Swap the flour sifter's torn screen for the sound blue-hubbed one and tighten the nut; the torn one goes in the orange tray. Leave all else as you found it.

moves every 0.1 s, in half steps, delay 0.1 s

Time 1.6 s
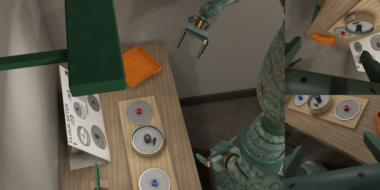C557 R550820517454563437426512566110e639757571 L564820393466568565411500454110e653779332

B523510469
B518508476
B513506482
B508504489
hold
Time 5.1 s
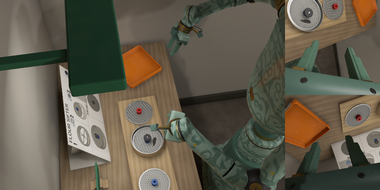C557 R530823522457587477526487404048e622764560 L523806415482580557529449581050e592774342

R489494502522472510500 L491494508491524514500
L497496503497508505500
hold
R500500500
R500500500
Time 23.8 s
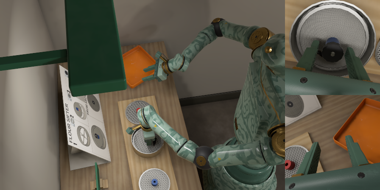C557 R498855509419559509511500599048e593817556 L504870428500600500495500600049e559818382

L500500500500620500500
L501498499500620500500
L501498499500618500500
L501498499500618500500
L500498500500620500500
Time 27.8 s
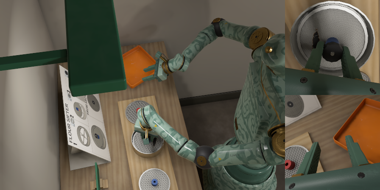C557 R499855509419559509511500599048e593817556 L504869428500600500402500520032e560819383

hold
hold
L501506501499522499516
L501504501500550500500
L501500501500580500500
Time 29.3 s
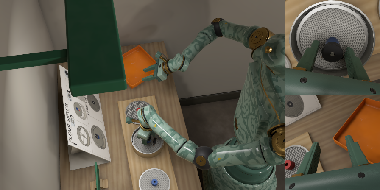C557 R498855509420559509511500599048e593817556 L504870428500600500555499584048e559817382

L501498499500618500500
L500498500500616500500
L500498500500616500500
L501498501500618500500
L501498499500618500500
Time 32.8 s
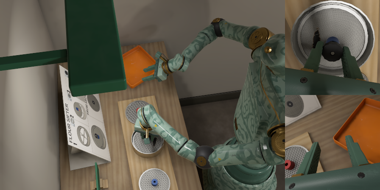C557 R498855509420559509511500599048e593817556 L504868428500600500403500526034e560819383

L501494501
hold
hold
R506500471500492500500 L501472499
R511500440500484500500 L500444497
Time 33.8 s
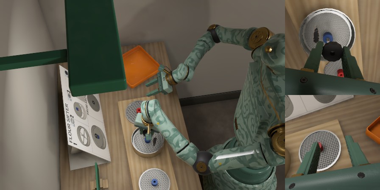C557 R503856483419558490488500599048e588821550 L502848422488599502405488527034e558815375

R525502377500468503500 L478432426506510543500
R526504378499466501500 L478432426507510544500
R524504380500468500500 L478432426509510546500
R523502387500470500500 L476430425509510546500e540520430
R522502398499472501500 L476430425507508544500
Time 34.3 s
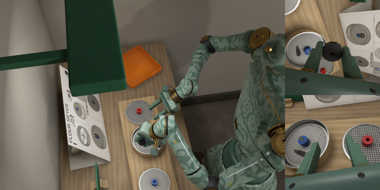C557 R509857450425558467459500591048e580827536 L496830403450586512420449533034e564819353

R519500419499478501500 L479434431506508543500
R515500439500484500500 L483438438506508540500
R508500466500490500500 L486448448505506533500
R504500489 L488460460504504526500
L494478478502502514500
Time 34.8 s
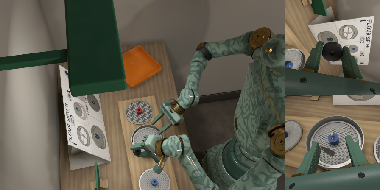C557 R513857433431557456446500584048e574828526 L491814387425563521445424534034e575822337

hold
hold
hold
R492516494
R482534486
R478542482
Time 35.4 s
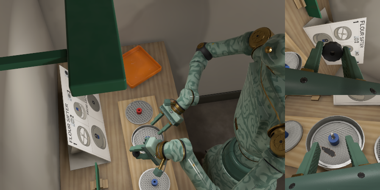C557 R512859433431557455446500584048e574828526 L491813385423560521448421534034e577822335

R476542482
R473540481 L500498500
R473536481
R475528484
R482520489
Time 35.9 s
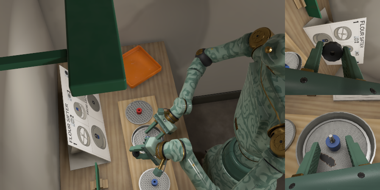C557 R505870428431557455446500584048e573831518 L490813385423560522448421534034e577822335

R492510494
hold
hold
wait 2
R500500500500500500468
hold
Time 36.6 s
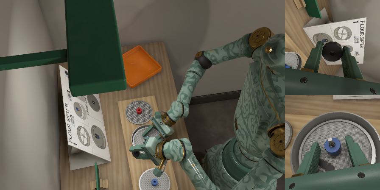C557 R502873426431557455446500584048e572831515 L490813385423560522448421534034e577822335

hold
hold
R500486500
R500468500
R500450500
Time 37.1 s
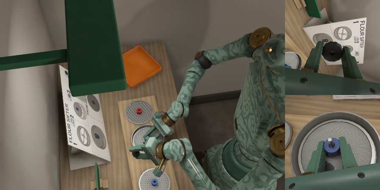C557 R502872426431557455446500584025e572831515 L490813385423560522448421534034e577822335

R501442501
R500438503e488484508
R500438506500502500500
R496448525500506500500
R488466553500512500500
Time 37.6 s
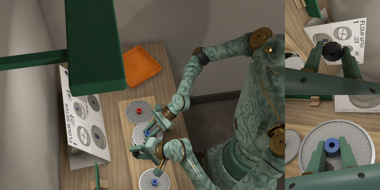C557 R502857427431557456446500584025e569826518 L490813385423560522448421534034e577823335

R482484583500520500500
R478494605500524500500
R476500618500526500500
R474502625500528500500
R475504626500530500500
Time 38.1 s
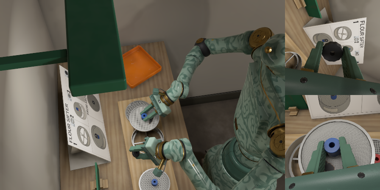C557 R497853450424557469462500592025e573823531 L490813385423560522448421534034e577822335

R475506626500532500500
R478510626500532500500
R481512626500530500500
R484514627501532501500
R485518628501532501500
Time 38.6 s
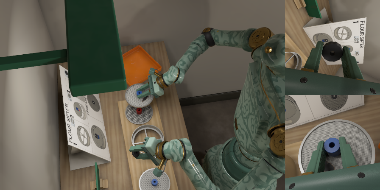C557 R491855483419558490489501599025e582820545 L490813385423560522448421534034e577822335

R488524628500534500500
R489528627500534500500
R492532624501534499500
R495534622501534499500
R497534615500532500500
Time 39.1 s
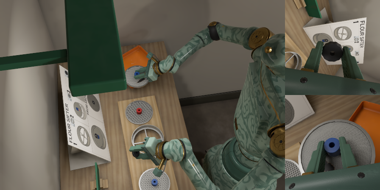C557 R488863518420558516520500598025e589819552 L490813385423560522448421534034e577822335

R498530603501530501500
R500524585501526501500
R502520565500520500500
R500514543500512500500
hold
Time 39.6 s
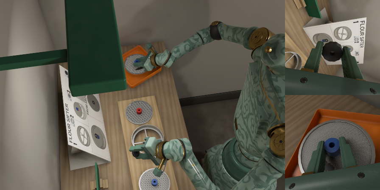C557 R487871543426558535544500590025e591819553 L490813385423560522448421534034e577822335

hold
R501498499
hold
R500508500
R499524499
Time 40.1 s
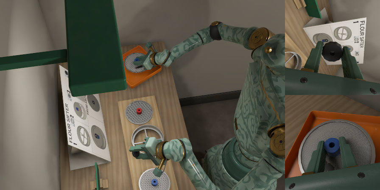C557 R487871546427558537545500589025e591820553 L490813385423560522448421534034e577822335

R497536500
R499540501
R500536500
R501526499
R501516499
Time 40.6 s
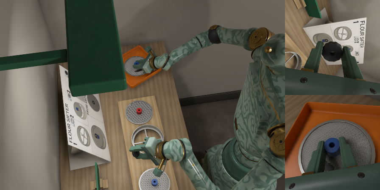C557 R486880546427557537545500589025e590823550 L490813385423560522448422534034e577822335

hold
hold
hold
R501502501500500500523
hold
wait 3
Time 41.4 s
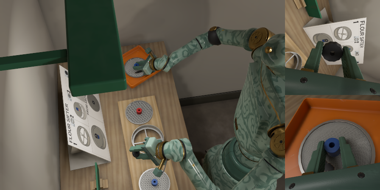C557 R486882546427557537545500589025e590824549 L490813385423560522448421534034e577822335

hold
hold
hold
R503484497
R507462496
R515438492
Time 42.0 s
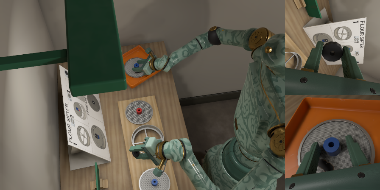C557 R487882546427557537545500589048e590824549 L490813385423560522448421534034e577823335

R519420486
R519414467500494500500
R518414436500486500500
R514428405500476500500
R509452383500470500500
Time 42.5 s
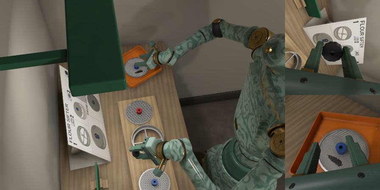C557 R491862538425557533541500591048e593817556 L490813385423560522448421534034e577822335

R504474368500466500500
R504482363499464501500
R507484363499462501500
R508484364499462501500
R511486365499464501500
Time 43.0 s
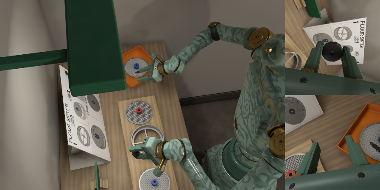C557 R493853504418557509511500599048e588819551 L490813385423560521448421534034e576822335

R514488365500466500500
R518490367500468500500
R522494368499468501500
R527496367499468501500
R528498369499470501500
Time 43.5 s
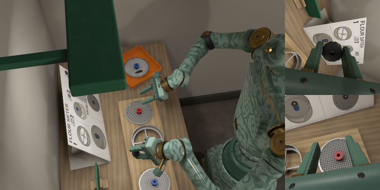C557 R496851468419556483480501598048e579824539 L490813385423560521448422534034e576822335

R532500370499470501500
R535504370500470500500
R536504372500472500500
R538504373499472501500
R539504372499472501500
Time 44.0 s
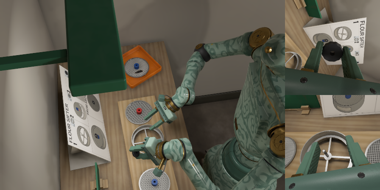C557 R505851433426556462455500589048e571827521 L490813385423560521448422534034e576822335

R539504372500474500500
R539504375500474500500
R540508376500472500500e491498417
R535520392499476501500
R526540415499482501500
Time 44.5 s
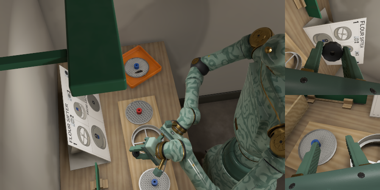C557 R515853398437555445434500575048e566827499 L490813385423560521448422534034e577822335

R517554447500488500500
R509556476
R503544495499498499500
hold
R500504503
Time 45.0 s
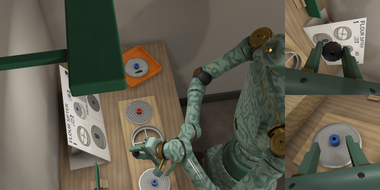C557 R519865385443555439427500568048e568829489 L490813385423560522448421534034e577822335

hold
hold
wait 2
R500498503
hold
hold
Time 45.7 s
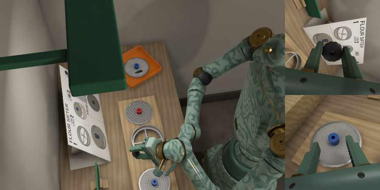C557 R519866386443555439427500568048e568829489 L490813385423560522448421534034e577822335

hold
R495514491
R487530482
R482540476
R480540475
R480538475
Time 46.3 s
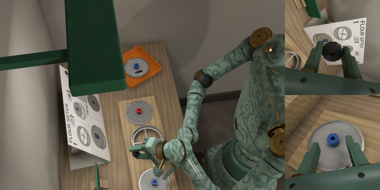C557 R516871382443555439427500568048e569829485 L490813385423560521448421534034e577822335

R480534475
R481526479
R485518484
R492508491
hold
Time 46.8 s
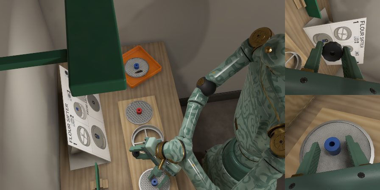C557 R511879376443555439427500568048e571827473 L490813385423560521448421534034e577822335

R501500501501500501500
R501500501
hold
R500498500500500500468
hold
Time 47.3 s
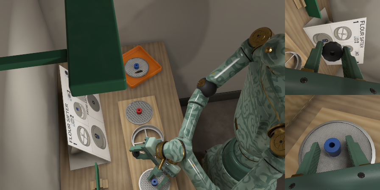C557 R510880376443555439427500568048e571827472 L490813385423560522448421534034e577822335

hold
hold
R501496499
R503478500
R501454501
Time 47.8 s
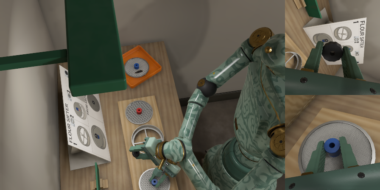C557 R510879376443555439427500568027e571827472 L490813385423560522448421534034e577822335

R500434503
R501424504
R501426523499504501500
R501436547499508501500
R502460575500512500500e497518572
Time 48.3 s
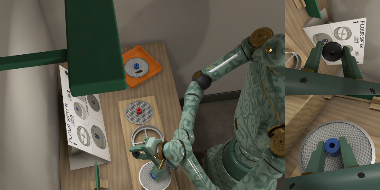C557 R511862380441554440428500570027e566823480 L490813385423560522448421534034e577822335

R503484597500516500500
R503500606499518501500
R503502606499518501500
R502502602500516500500
R504504595500516500500
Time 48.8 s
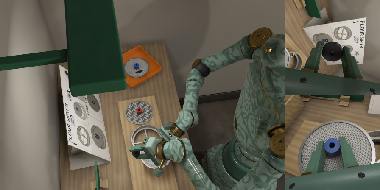C557 R512859405433554448439500579027e568829501 L490813385423560522448421534034e576823335

R502504578500514500500
R502502560500510500500
R501502534
hold
hold
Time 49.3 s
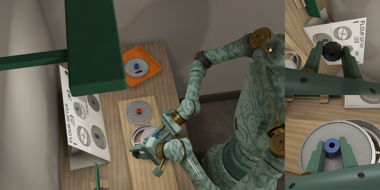C557 R512859421429554454446500584027e572831516 L490813385423560522448421534034e576823335

R501498499
R499498501
R484498509
R469500517
R463500522
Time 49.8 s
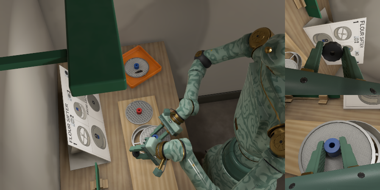C557 R510859422429554454446500584027e572831516 L490813385423560522448421534034e576823335

R465500521
R474500515
R482500510
R491504505
R497510503
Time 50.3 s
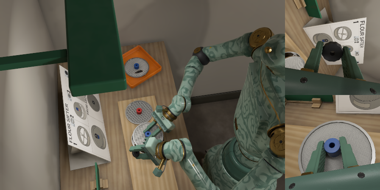C557 R502860426429554454446500584027e569827518 L490813385423560522448421534034e576823335

R501516501
R503520500
R501520499
R501516499
R503510500
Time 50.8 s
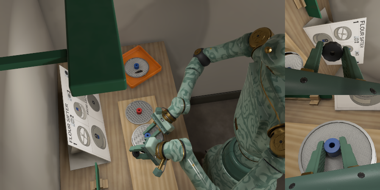C557 R502865426429554454446500584027e570828517 L490813385423560522448421534034e576823335

hold
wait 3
R500500500
R500502500
R499506499
R500508497
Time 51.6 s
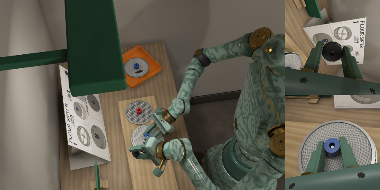C557 R502866426429554454446500584027e571829517 L490813385423560522448421534034e576823335

R501508499
R500508500
R500510500
R500498500
hold
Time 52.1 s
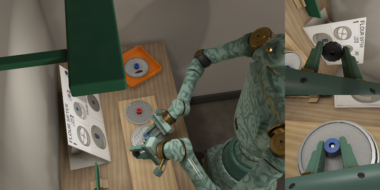C557 R502867426429553454446500584027e571830517 L491812385423560522448421534034e576823335

hold
hold
hold
hold
R500500500
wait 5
R501502501
hold
R499502501
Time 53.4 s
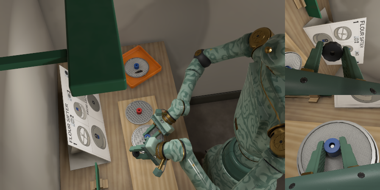C557 R502867426429554454446500584027e571829517 L490813385423560522448421534034e576823335

hold
hold
R500504500
R500506500
R500510500
R500500500
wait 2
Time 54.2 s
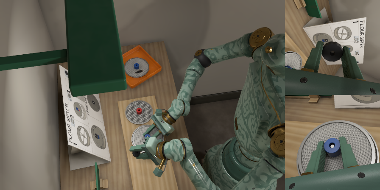C557 R502867426429554454446500584027e571830517 L491813385423560522448421534034e576823335

R500496500
hold
hold
R500496500
R500492500
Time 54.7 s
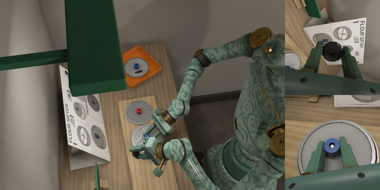C557 R502867426430554454446500584027e571829517 L490813385423560522448421534034e576823335

R500492500
hold
hold
R501504499
R501508499
R501510499
